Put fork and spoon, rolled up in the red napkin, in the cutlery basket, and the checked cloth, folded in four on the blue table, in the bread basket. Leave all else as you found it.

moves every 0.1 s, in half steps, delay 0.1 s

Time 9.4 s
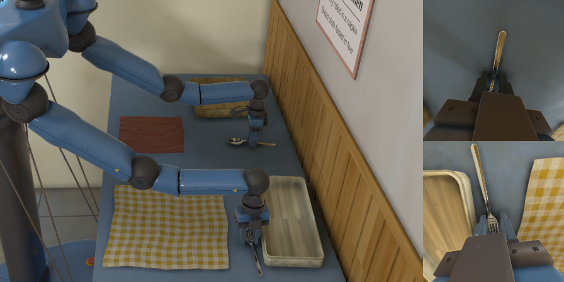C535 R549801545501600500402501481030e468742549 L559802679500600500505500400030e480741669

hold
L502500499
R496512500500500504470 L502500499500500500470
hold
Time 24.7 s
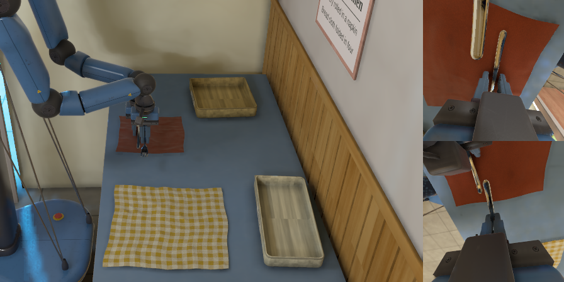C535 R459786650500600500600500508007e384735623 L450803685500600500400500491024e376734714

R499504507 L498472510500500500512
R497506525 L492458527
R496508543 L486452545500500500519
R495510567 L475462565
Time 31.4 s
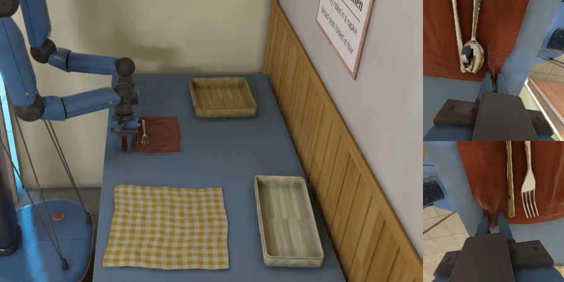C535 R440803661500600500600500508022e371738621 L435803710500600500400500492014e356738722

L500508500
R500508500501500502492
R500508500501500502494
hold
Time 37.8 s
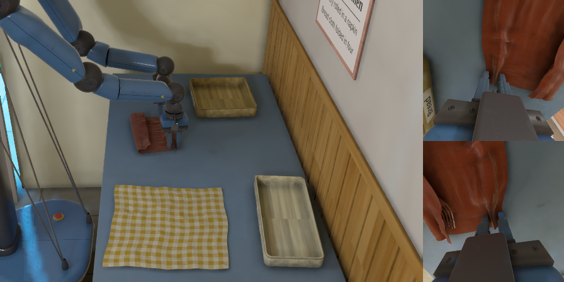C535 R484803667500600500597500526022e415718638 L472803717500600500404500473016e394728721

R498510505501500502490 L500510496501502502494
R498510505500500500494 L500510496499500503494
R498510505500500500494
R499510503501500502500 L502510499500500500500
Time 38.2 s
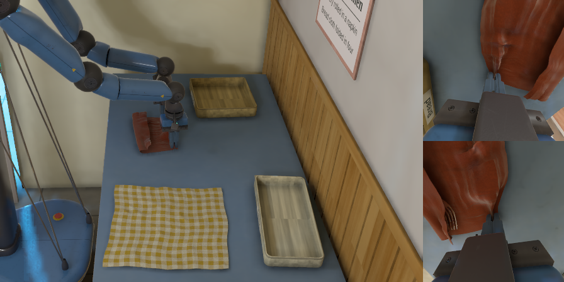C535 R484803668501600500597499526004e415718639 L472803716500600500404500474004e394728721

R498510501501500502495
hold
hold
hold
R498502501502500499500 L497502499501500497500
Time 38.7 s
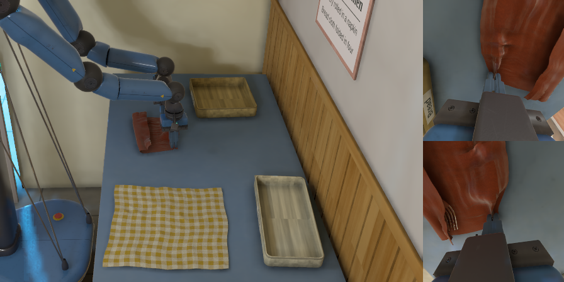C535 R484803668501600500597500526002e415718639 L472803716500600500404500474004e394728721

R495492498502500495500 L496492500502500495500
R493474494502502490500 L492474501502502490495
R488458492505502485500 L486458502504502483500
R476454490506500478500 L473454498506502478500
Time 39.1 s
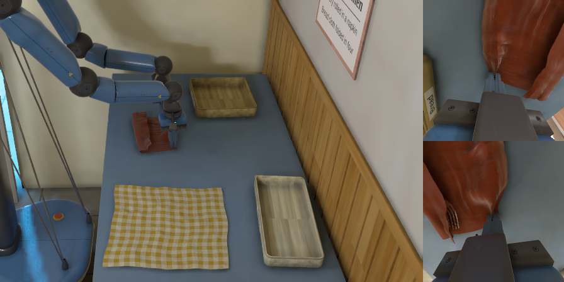C535 R484801668504600501597496525002e409723636 L471801716504600501403504474003e389730721

R466456486506500474500 L464456496507500475500
R456464483507500471500 L456464492507500471500
R449476482509500468500 L448476489509500468500
R445488482508500466500 L443488487508500466500
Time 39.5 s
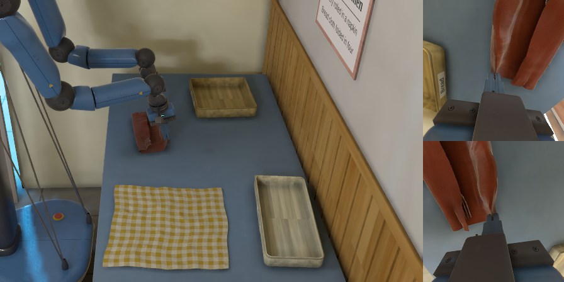C535 R476791665523597506594476525002e390733628 L464791715523597506406524475002e371736721

R440496481508502466500 L440496486510500466500
R439506482510500466500 L437506485510500466500
R439514484509500468500 L439514484509502468500
R444520484508500473500 L444520484506502474500
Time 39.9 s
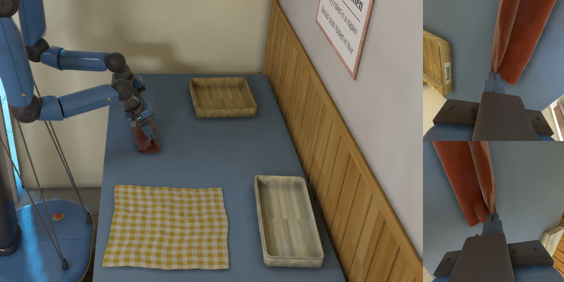C535 R464790661546588512585452522002e365738617 L450790712546588513415548478002e346738725

R449524486505500476500 L449524486504500479500
R456528488504500483500 L456528488504500483500
R463526489504500488500 L463526489503500486500
R473520492502500490500 L473520492502500490500
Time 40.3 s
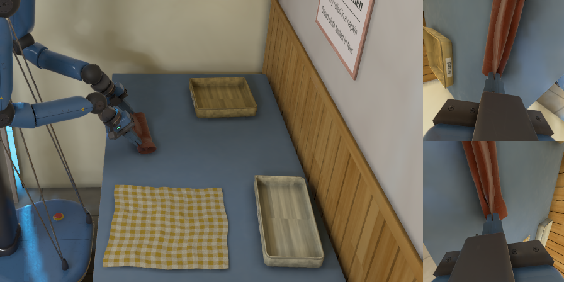C535 R452795658561578516575437519002e349737608 L439795709561578516425563480002e332735732

R481514495502500495518 L481514497502500495518
R490506498501500497500 L491506499
hold
hold
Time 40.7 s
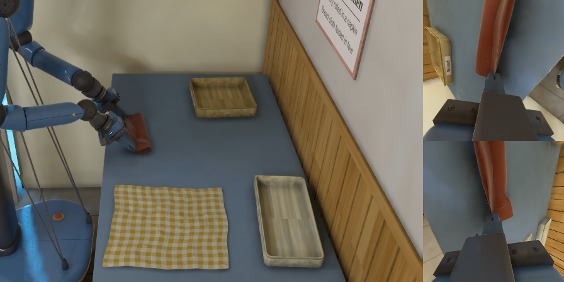C535 R448798657565574517572433518002e345736604 L435798708565574517428567481008e329734736

hold
hold
R500500500
hold
hold
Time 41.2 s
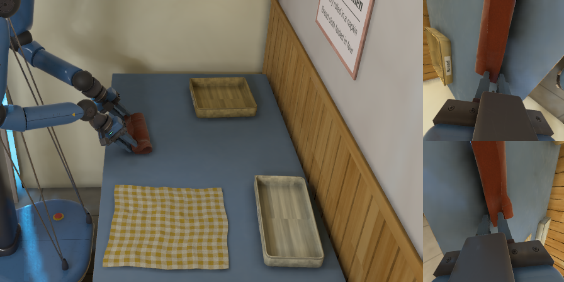C535 R448798657565574517572433518020e345736604 L435798708565574517428567481020e329734736

R495500498 L495498498
R490496496 L488496496
R478490494498500505500 L476490495498500505500
R471482493496500512522 L471482493496500512522
R475472493494500522500 L474472495494500522500
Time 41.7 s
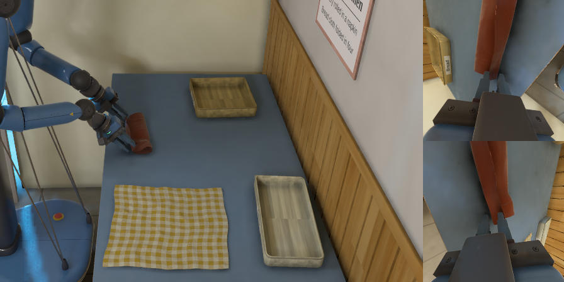C535 R445797656564575516573434519020e343735603 L432797707564575517427566481020e328734738

R486466493493500531540 L484466498493500531540
R508468499492500538535 L507468506492500538540
R532474504489500541536 L529474512489500541540
R552484506488500544500 L548486517488500544540
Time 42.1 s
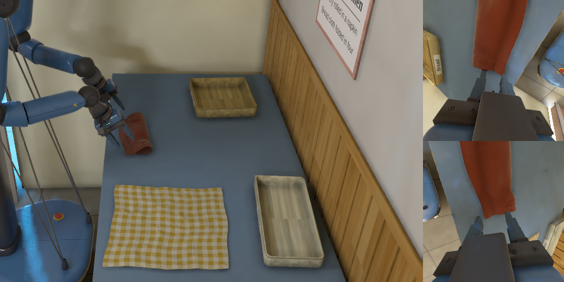C535 R442791654546588512585452521059e347736606 L429791707546588513415547478040e330735733

R562496509489500546511 L557498522488500544530
R559504512488500544500 L556506520489500541500
R550510512489500537500 L549510514492500538500
R534510510494500526500 L534510510494500528500
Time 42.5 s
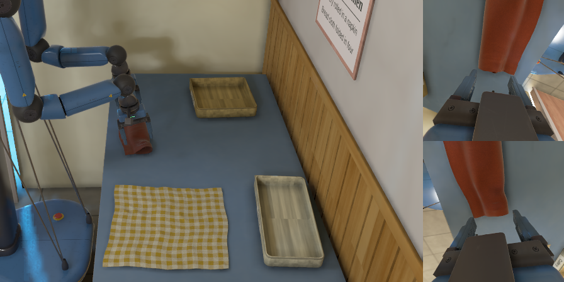C535 R454790656514599504596485524084e373737621 L440790711515599504404515475079e352738723

R519506505496500517500 L520506507496498517500
R507500501497500508500 L506502504499498507500
hold
hold
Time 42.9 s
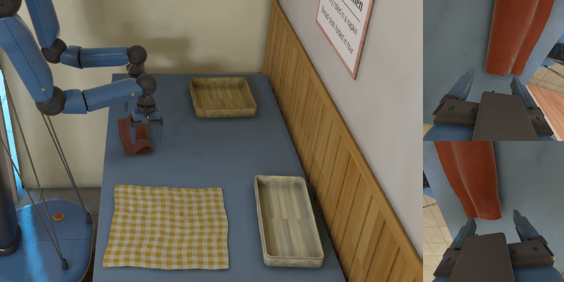C535 R460791658500600500597500525084e386734626 L446791713500600500403500475084e366737722

hold
R499512498 L500510500
R498524494 L498524501500502500500
R496534491 L494534502
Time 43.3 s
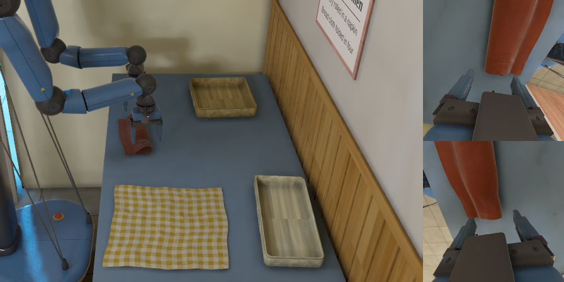C535 R459792658500600500597500525084e386734626 L445792713500600500403500475084e366737722

R494538490 L494538502
R495536493 L496534500
R499530498 L497528499
R502520499 L500520500
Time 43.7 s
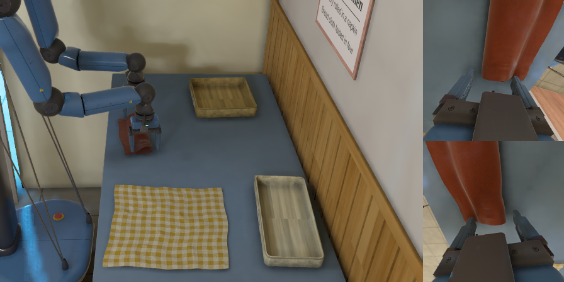C535 R458800656500600500597500525084e385735625 L444800713500600500403500475084e365737722

R502512499 L501514502
L500506500
hold
L500500500
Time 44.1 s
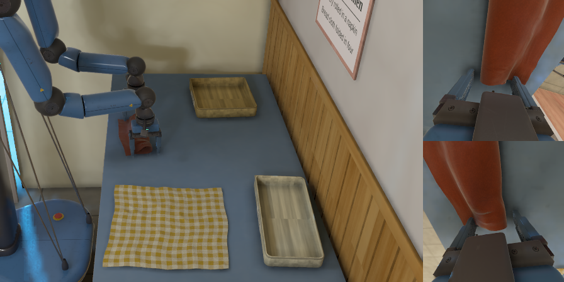C535 R459803656500600500597500525084e386735625 L444803713500600500403500475084e365737722

R500502500500500500460 L500500500500500500460
R500502500500500500460 L500500500500500500460
R500500500500500500460 L500500500500500500460
L500500500500500500460
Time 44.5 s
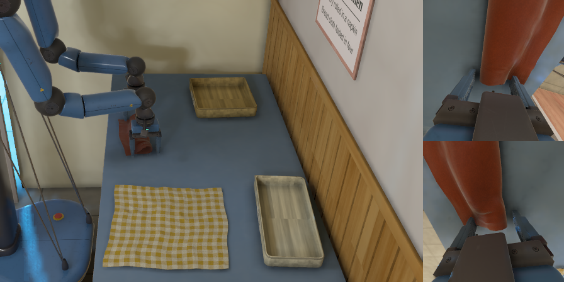C535 R459803656499600500597501525076e386735626 L444803713500600500403500475072e365737722

R500500500502500499460 L500500500500500500460
R500500500502500499490 L502500499500500500490
R500502500499500498490 L502500499500500500490
R500502500499500498490 L500500500500500500490
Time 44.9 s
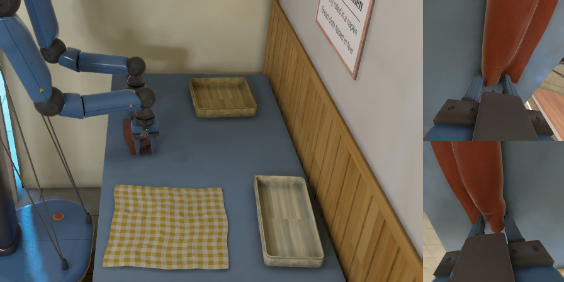C535 R459803656500600501597500525043e386735625 L444803713500600500403500475041e365737722

R500502500500500500490 L500500500500500500490
R500502500500500500490 L500500500500500500490
R500502500500500500490 L500500500500500500490
R500502500500500500490 L500500500500500500493
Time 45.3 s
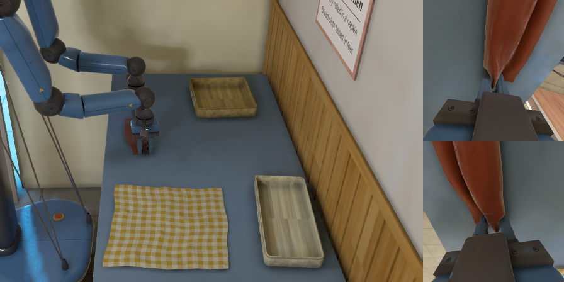C535 R459803656500600500597500525025e385735625 L444803713500600500403500475015e365737722

R500502500500500500490 L501500502500500500493
R500502500500500500491 L501500502500500500493
R500502500500500500491
hold
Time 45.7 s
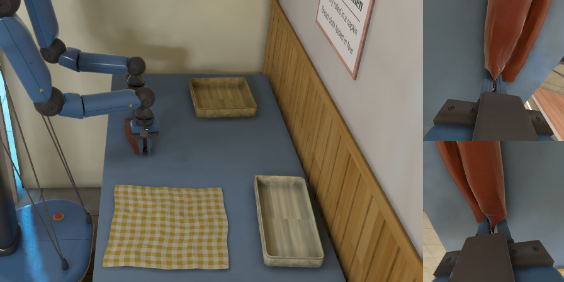C535 R458803656500600500597500525015e385735625 L444803713500600500403500475009e365737722

R502502499500500500495
R500502500500500500495
hold
hold
hold
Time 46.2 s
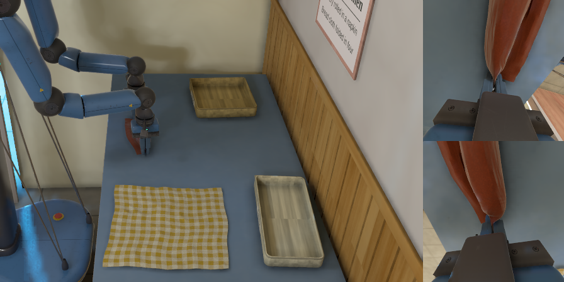C535 R459803656500600501597500525007e385735625 L444803713500600500403500475009e365737722

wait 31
R500488500500504500500 L506486500500502500500
R500470500500506500500 L512470502500506500500
R501446502500510500500 L521446504500510500500
R499426503500514500500 L527426508500514500500
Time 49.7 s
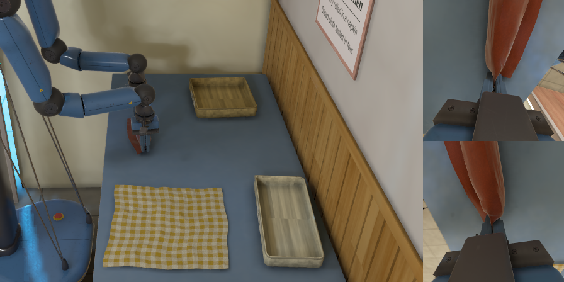C535 R459799656500600501598500522007e385735625 L446799713499600500402499478009e366737722

R498418505500518500500 L532416509500516500500
R496420506498520501500 L535420507500520500500
R492436508498526501500 L545438505500526500500
R488458512500532500500 L554458504500532500500
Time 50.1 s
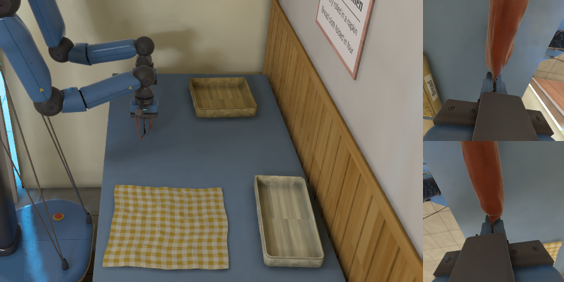C535 R458781657500600500600500507007e385735626 L454781715500600500400500493009e374735721

R483480516501538502500 L560478499500540500500
R480492519501544502500 L566492497500544500500
R479498522500546500500 L568500496500546500500
R479500522502546499500 L568500496500546500500
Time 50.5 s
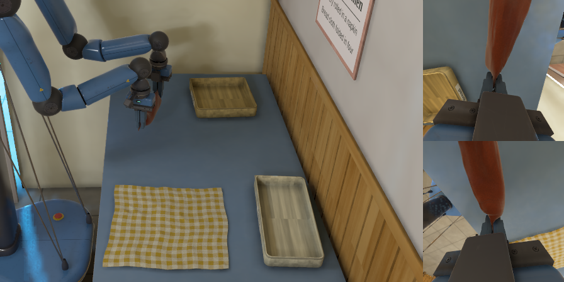C535 R454777660500600500597500476007e384735626 L468777715500600501403500523009e387731721

R480496525502546499500 L569496493498546501500
R484492528500546500500 L570490492497546499500
R492482534501546502500 L572480490499546498500
R499472539503546501500 L572472485500546500500
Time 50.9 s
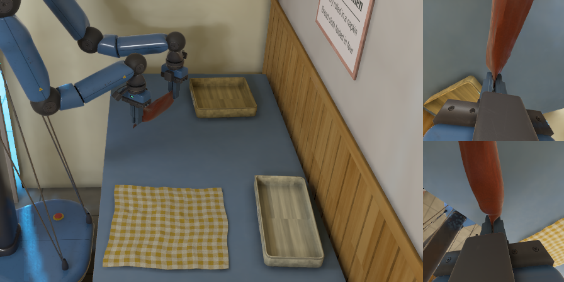C535 R450776666500600500583500444007e382735627 L483776714499600500417500556009e402723720

R501462545503546497500 L568462481500546500500
R502456547506546493500 L562456477499546498500
R501456545508544492500 L555454475499544498500
R501458543510540492500 L548456476500540500500
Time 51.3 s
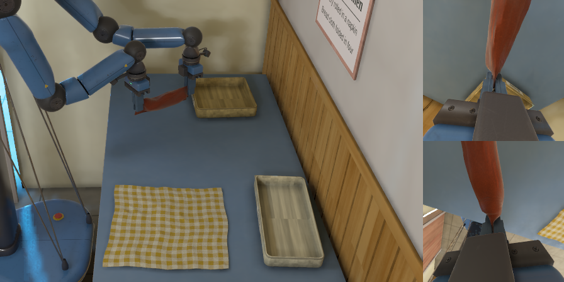C535 R451767676504600503559500419007e385734631 L498767710499600500441500581009e417711717

R500466532510532494500 L537466480500530500500
R499478520507520495500 L523478488499520498500
R500490511504510498500 L511490495499510498500
hold
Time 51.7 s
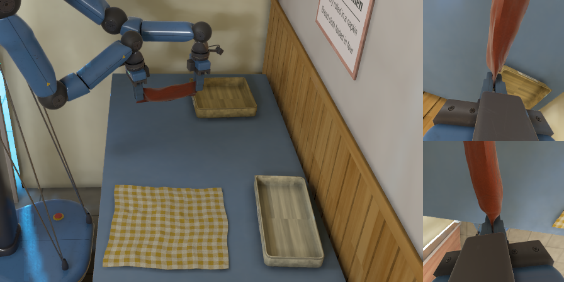C535 R451761682509599507541503409007e386733634 L505761706500600500459500591009e425701715

R500500500500500500500
hold
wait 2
B501496500
B504489500
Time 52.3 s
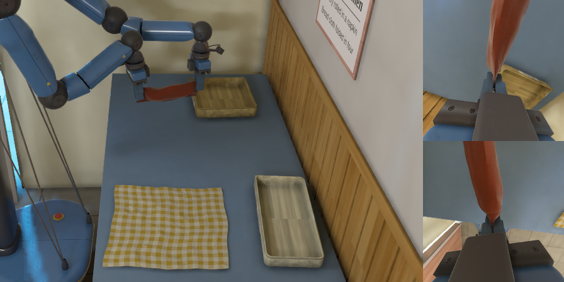C535 R451761682509599507540503409007e386733634 L505761706500600500459500591009e425700715

B507481499
B509474499
B511466498
B514459498
